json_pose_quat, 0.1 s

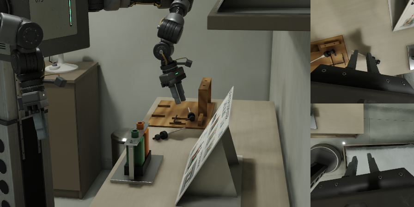R 454 -361 243, 28 -7 -96, 61 -76 23, 30. L 414 379 156, 30 11 -95, 2 -99 -11, 26. Camera 1508 -1240 733, -58 76 -29, 80 60 -1
{"right": {"position": [0.454, -0.361, 0.243], "rotation": [0.080, 0.931, 0.336, 0.119], "gripper": 0.030}, "left": {"position": [0.414, 0.379, 0.156], "rotation": [0.054, -0.987, -0.001, -0.153], "gripper": 0.026}}

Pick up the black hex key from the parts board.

{"left": {"position": [0.392, 0.414, 0.141], "rotation": [0.034, -0.964, -0.227, -0.137]}}
